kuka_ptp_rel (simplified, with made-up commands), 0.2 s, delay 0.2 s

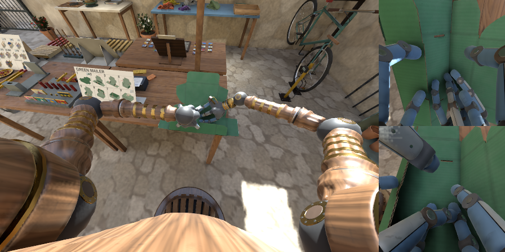R joints 46 72 -107 92 120 -44 66, 673 -17 837, -4 77 -63, 73 -41 -54, 0, tips 0 24 161, 32 5 190, 4 28 187, -27 -1 186. L joints 39 71 -106 130 28 -92 -44, 618 58 891, 61 -1 -79, 58 69 43, 109, tips 0 65 179, 63 2 178, -2 -63 178, -64 0 178. Torso joints 308. Base. Camera 104 7 1541, 56 6 -83, 10 -99 0

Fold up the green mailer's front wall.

R: PTP_REL {A1 -0.06, A2 -0.04, A3 0.04, A4 -0.15, A5 0.06, A6 -0.08, A7 -0.07}
R: SET_middle({middle_x -1.6, middle_y 0.9, middle_z -0.4})
R: SET_ring({ring_x -1.8, ring_y 2.7, ring_z 0.4})
L: PTP_REL {A1 0.00, A2 -0.01, A3 0.00, A4 -0.26, A5 0.03, A6 0.22, A7 -0.13}
L: GRIP(107.7)
L: SET_index({index_x 1.2, index_y -1.5, index_z -0.2})
L: SET_middle({middle_x 1.3, middle_y -0.8, middle_z 0.1})
